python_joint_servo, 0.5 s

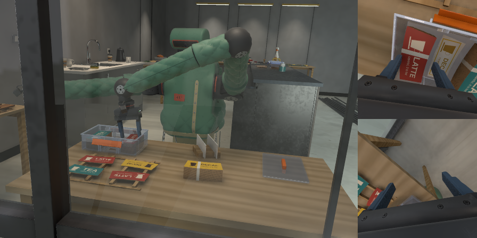R joints 77 63 -60 99 87 -109 67, 762 -480 932, 0 0 -100, -54 -84 0, 110. L joints 119 6 -114 107 -66 72 90, 601 -165 867, 0 14 -99, 1 -99 -14, 70. Torso joints 483. Base. Camera 1797 308 1271, -95 -20 -25, -22 97 4
right.servo_j([1.345, 1.103, -1.050, 1.735, 1.515, -1.896, 1.164])
right.gripper.move(0.110)
left.servo_j([2.081, 0.106, -1.990, 1.870, -1.155, 1.255, 1.566])
left.gripper.move(0.070)
torso.move(0.483)
base.move(0.000, 0.000, 0.000)

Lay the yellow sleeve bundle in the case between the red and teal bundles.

left.servo_j([2.132, 0.136, -1.942, 1.852, -1.098, 1.321, 1.492])
left.gripper.move(0.082)
